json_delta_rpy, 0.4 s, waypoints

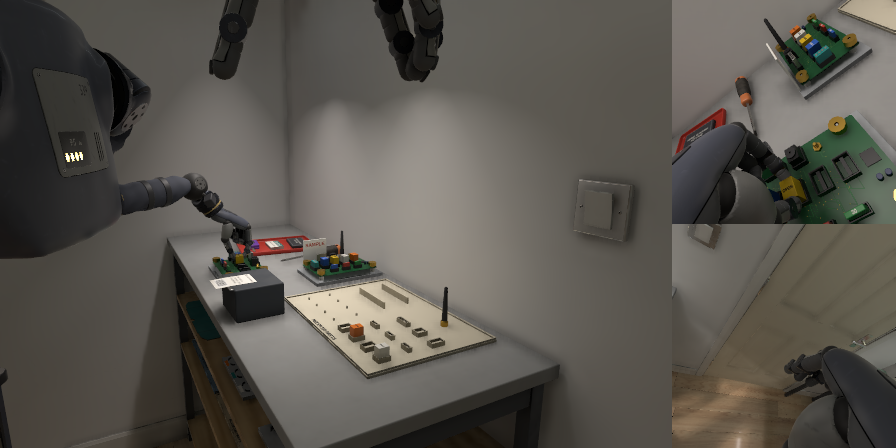R 399 -273 453, 0 0 -100, 100 0 0, 96, tips 15 -12 123, 21 106 124, 4 106 125, -13 107 122, -28 104 102. L 196 668 59, 1 -3 -100, -91 -40 0, 6, tips 15 -33 124, 15 -63 125, 7 -45 63, -11 -43 56, -22 -41 51. Base. Camera 390 -574 414, 6 97 -21, 100 -6 0

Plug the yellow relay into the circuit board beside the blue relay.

{"right": {"position": {"x": 0.8, "y": 3.2, "z": 0.6}, "rotation": {"roll": -0.1, "pitch": 0.0, "yaw": 0.0}}, "left": {"position": {"x": -5.8, "y": -1.5, "z": -17.4}, "rotation": {"roll": -0.7, "pitch": 0.5, "yaw": 0.0}, "grip": 0.00, "thumb": {"thumb_x": 7.0, "thumb_y": -44.0, "thumb_z": -26.0}, "index": {"index_x": 9.9, "index_y": 43.5, "index_z": -26.9}, "middle": {"middle_x": 0.0, "middle_y": -0.1, "middle_z": 0.0}, "ring": {"ring_x": -0.2, "ring_y": -0.3, "ring_z": -0.4}, "little": {"little_x": 0.6, "little_y": 0.4, "little_z": 0.3}}}
